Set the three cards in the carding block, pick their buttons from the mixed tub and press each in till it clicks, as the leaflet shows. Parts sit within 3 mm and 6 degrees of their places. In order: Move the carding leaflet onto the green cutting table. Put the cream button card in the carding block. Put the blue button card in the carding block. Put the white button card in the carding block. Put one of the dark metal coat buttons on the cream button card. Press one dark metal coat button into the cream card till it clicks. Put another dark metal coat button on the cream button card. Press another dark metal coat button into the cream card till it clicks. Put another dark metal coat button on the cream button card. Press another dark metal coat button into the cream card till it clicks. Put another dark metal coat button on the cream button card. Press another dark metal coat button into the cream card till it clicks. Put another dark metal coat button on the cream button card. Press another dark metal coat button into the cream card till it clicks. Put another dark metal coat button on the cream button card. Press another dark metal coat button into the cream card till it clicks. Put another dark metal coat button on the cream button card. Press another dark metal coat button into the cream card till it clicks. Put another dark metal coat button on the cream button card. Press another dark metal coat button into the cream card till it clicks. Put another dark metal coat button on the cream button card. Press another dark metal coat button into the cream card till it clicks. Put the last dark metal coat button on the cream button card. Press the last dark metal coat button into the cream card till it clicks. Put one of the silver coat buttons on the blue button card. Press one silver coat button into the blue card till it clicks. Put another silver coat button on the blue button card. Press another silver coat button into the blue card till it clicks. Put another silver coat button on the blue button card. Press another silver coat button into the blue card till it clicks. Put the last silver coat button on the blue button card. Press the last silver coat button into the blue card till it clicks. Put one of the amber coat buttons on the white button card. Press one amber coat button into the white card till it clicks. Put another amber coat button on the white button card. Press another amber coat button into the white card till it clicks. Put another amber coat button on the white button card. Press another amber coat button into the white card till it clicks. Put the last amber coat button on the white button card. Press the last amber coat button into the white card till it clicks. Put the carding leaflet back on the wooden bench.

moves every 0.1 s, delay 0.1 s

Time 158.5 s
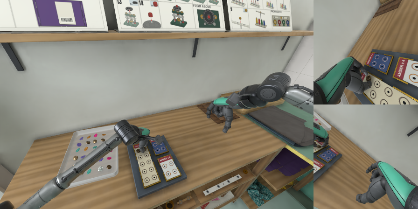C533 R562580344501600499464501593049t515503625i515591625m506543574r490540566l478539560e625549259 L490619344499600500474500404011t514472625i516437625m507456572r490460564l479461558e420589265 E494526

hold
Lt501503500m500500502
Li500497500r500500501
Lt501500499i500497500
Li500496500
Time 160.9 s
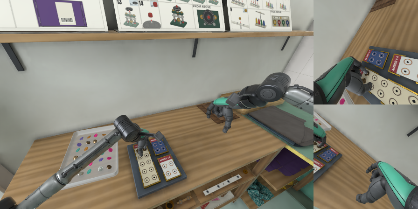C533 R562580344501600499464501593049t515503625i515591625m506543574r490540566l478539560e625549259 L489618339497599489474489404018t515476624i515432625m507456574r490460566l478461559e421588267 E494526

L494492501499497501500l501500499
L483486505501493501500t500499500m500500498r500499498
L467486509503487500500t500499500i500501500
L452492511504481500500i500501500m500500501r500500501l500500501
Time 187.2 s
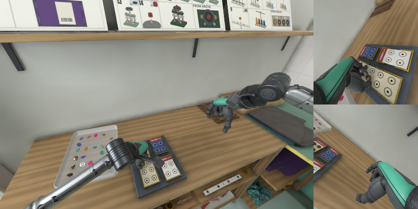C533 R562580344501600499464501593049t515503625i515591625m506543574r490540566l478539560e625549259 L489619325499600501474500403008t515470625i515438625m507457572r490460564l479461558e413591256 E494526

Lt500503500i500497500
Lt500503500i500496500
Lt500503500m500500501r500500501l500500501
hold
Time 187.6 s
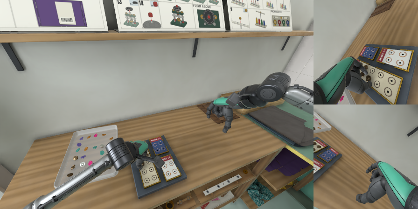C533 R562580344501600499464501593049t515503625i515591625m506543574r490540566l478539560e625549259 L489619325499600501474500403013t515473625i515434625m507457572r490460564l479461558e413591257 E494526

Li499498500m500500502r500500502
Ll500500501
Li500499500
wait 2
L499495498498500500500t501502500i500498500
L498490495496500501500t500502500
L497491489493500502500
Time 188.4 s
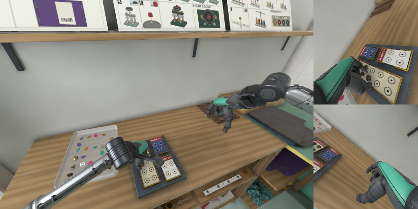C533 R562580344501600499464501593049t515503625i515591625m506543574r490540566l478539560e625549259 L489618324499600499474498403017t515475625i515431625m507457574r490460566l479461560e413591257 E494526

L496496486490500502500
L497502489492500501500
L499505496
L500507499
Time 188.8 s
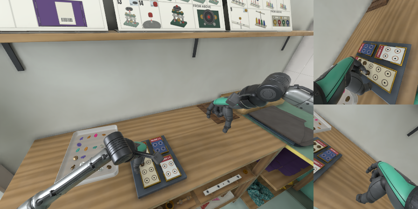C533 R562580344501600499464501593049t515503625i515591625m506543574r490540566l478539560e625549259 L488617320497599489474488404018t515476625i515430625m507457574r490460566l479461560e413590258 E494526

L500507500
L500507499
hold
Li499498501
Li499497501
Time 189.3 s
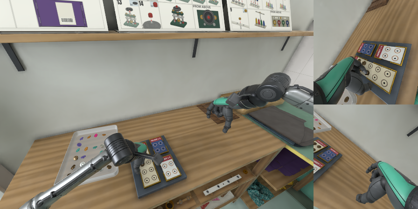C533 R562580344501600499464501593049t515503625i515591625m506543574r490540566l478539560e625549259 L488618320497599490474489404017t515476625i515432625m507457574r490460566l479461560e413591258 E494526

L499505499t500496500i499500501
L499500499t500496499i500500501
L497494500499498501500i500501500m500500499r500500499l500500499
L490489502501491501500t500497499i500502499m500500498r500500498
L480486503503482500500t500500501m499500500r500501500l501500500e494497499
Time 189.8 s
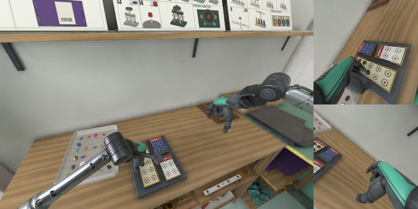C533 R562580344501600499464501593049t515503625i515591625m506543574r490540566l478539560e625549259 L488617320497599489475488404014t515473624i515432626m507457574r490460566l479461559e413590258 E494526

L470490503505472500500i500501500r500500501l500500501
L462496503506465501500
L459501503506462501500m500500501
L459505503505462502500
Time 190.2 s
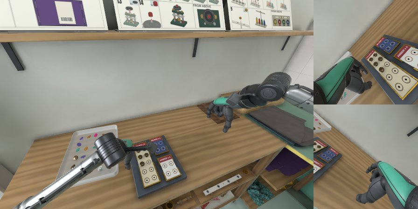C533 R562580344501600499464501593049t515503625i515591625m506543574r490540566l478539560e625549259 L475613322500600496517496402013t515473625i515433625m506457574r490460566l478461560e410590255 E494526

L459509504503461502500t500500499
L460512505501462501500
L466512504500468501500e504504498
L475509502500477501500
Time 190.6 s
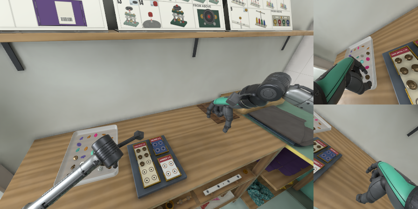C533 R562580344501600499464501593049t515503625i515591625m506543574r490540566l478539560e625549259 L460616323500600500560499420012t515473624i515433625m506457574r490460566l478461560e411593251 E494526

L486505501500487501500
hold
hold
hold
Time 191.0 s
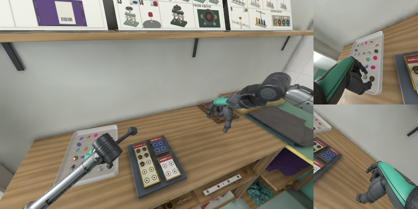C533 R562580344501600499464501593049t515503625i515591625m506543574r490540566l478539560e625549259 L453618324500600500576500435013t515473624i515433625m506457574r490460566l478461560e412594251 E494526

L500504500500501500500
L500509500500502501500
L500512500500502501500
L500512500
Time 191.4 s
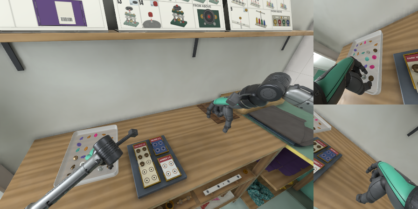C533 R562580344501600499464501593049t515503625i515591625m506543574r490540566l478539560e625549259 L454621324499600499575500434013t515473624i515433625m506457574r490460566l478461560e412594251 E494526

L500511500
L500509500
L500505500
hold
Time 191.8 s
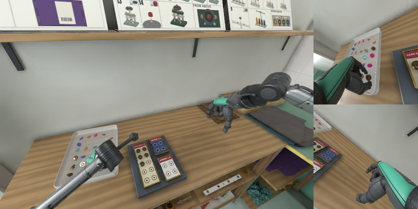C533 R562580344501600499464501593049t515503625i515591625m506543574r490540566l478539560e625549259 L453625324499600500574501433013t515473624i515433625m506457574r490460566l478461560e412595249 E494526

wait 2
Lt500496500i500504500
hold
Li500505500
Lt500501500i500501500
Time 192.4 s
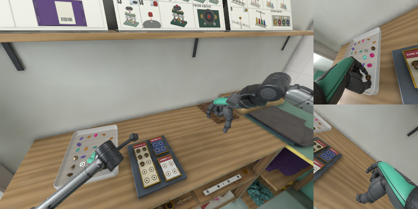C533 R562580344501600499464501593049t515503625i515591625m506543574r490540566l478539560e625549259 L454625324499600500574500433008t515470624i515436625m506457574r490460566l478461560e412595249 E494526

Lt500501500i500501500m500500499r500500499l501500499
Lt500499500i500502499m500500498
Lr500500498l500500498
hold
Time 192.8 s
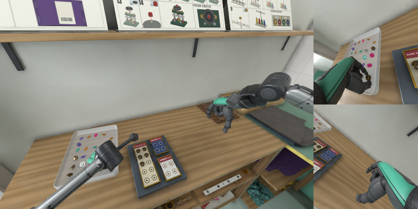C533 R562580344501600499464501593049t515503625i515591625m506543574r490540566l478539560e625549259 L454625324499600500574501433008t515470624i515438625m506457573r490460565l479461559e412595249 E494526

Lm500500499l500500499
hold
hold
L500495500
L500490500
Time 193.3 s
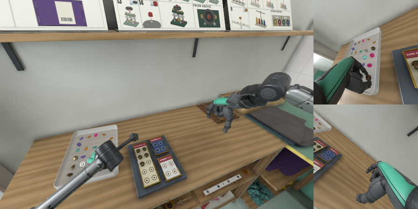C533 R562580344501600499464501593049t515503625i515591625m506543574r490540566l478539560e625549259 L454625324499600500574500433008t515470624i515438625m506456572r490460564l479461558e412595249 E494526

L502483500500502500500
L506479500499505500500
L516479502499513500500
L526482503500521500500
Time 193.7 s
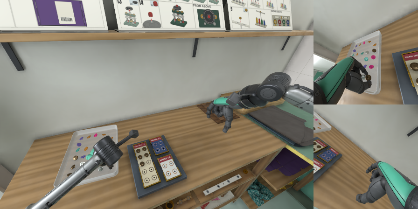C533 R562580344501600499464501593049t515503625i515591625m506543574r490540566l478539560e625549259 L454619324499600499572500431008t515470624i515438625m506456572r490460564l479461558e412594251 E494526

L536488503500529500500e498493510
L541491503500533499500e498492510
L543494503500535499500
L545496503500535499500
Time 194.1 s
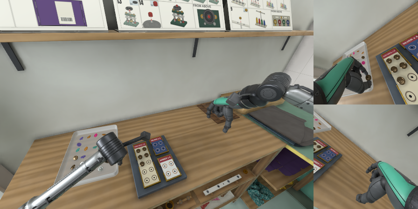C533 R562580344501600499464501593049t515503625i515591625m506543574r490540566l478539560e625549259 L468614325499600499543500410008t515470624i515438625m506456572r490460564l479461558e412591255 E494526

L547500504500535499500
L547504504500534499500
L541507503501529499500
L533509502501522499500
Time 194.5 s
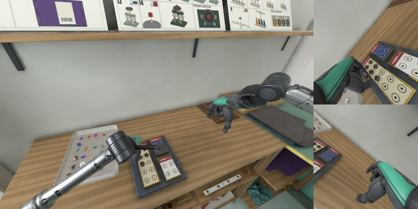C533 R562580344501600499464501593049t515503625i515591625m506543574r490540566l478539560e625549259 L486614327498600499495499400008t515470624i515438625m506456572r490460564l479461558e415590260 E494526

L521511501500513499500
L511511501
L504509500500501499500
L501506500
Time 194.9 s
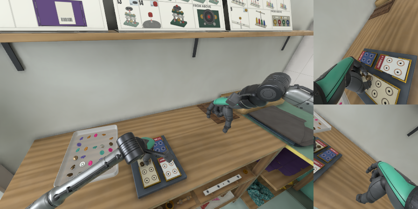C533 R562580344501600499464501593049t515503625i515591625m506543574r490540566l478539560e625549259 L496618328499600500474500403008t515470624i515438625m506456572r490460564l479461558e418591262 E494526

hold
hold
hold
Lt500499500
Lt501500500i500501500
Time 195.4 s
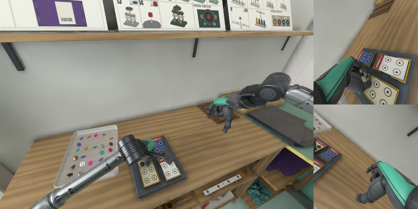C533 R562580344501600499464501593049t515503625i515591625m506543574r490540566l478539560e625549259 L496619328499600500474500403008t515470624i515438625m506456572r490460564l479461558e418591261 E494526

Lt500501500i500499500
Lt500502500i500498500
Lt500503500i500497500
Li500496500
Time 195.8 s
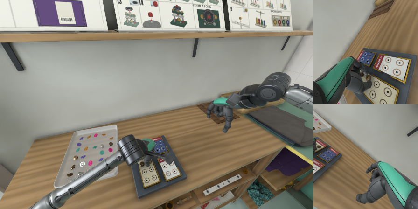C533 R562580344501600499464501593049t515503625i515591625m506543574r490540566l478539560e625549259 L496619328499600500474500403010t515472625i516438625m506456572r490460564l479461558e418591261 E494526

Lt500502500m500500501r500500501l500500501
Li500497500m500500502
Lr500500502
Ll500500501
hold
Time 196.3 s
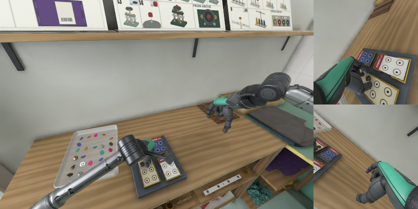C533 R562580344501600499464501593049t515503625i515591625m506543574r490540566l478539560e625549259 L496619328499600500474500403015t515474624i516433625m506456574r490460566l478461559e418591261 E494526

hold
L499494497499500500500t500502500i499497501
L498490494496500501500
L497490489493500502500i499498500e499494507
L496496486490501502500
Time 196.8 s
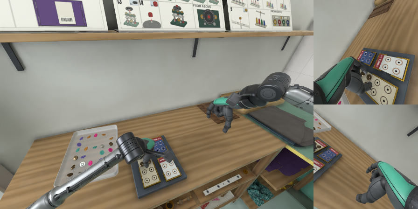C533 R562580344501600499464501593049t515503625i515591625m506543574r490540566l478539560e625549259 L496617326498600497474496403017t515476624i515430626m506456574r490460566l478461559e418591262 E494526

L496501490492500502500
L498505496
L500507499
L501507500
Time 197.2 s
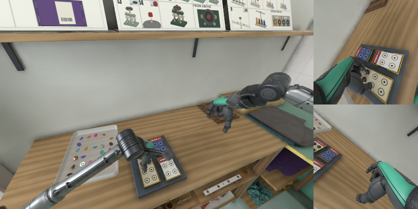C533 R562580344501600499464501593049t515503625i515591625m506543574r490540566l478539560e625549259 L495617322496599488474488404017t515476624i515431625m506456574r490460566l478461559e418589263 E494526

L500507499
L500506499
Li500498501
Li500497501
L500505499t500496500i500499501
